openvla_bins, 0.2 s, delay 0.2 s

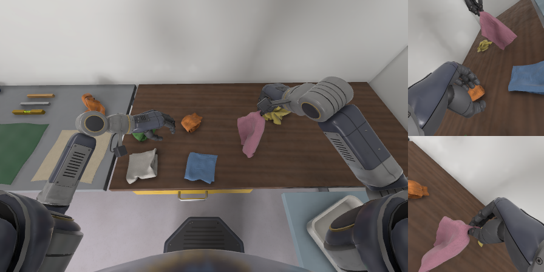R 198 -87 562, -3 41 91, -16 -90 40, 0, tips 15 41 125, 22 53 126, 6 52 126, -13 47 122, -28 49 109. L -141 -6 619, 28 38 88, -83 56 1, 36, tips 15 -22 124, 21 -72 125, 4 -72 125, -12 -73 122, -28 -74 109. Base. Head 0 57. Camera 1469, 0 -54 -84

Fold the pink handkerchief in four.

126 126 128 126 135 137 0 128 128 128 128 128 128 128 128 128 128 128 128 128 128 128 129 130 129 130 131 128 95 128 128 128 128 128 128 128 128 128 128 128 128 128 128 128 128 128 128 128 128
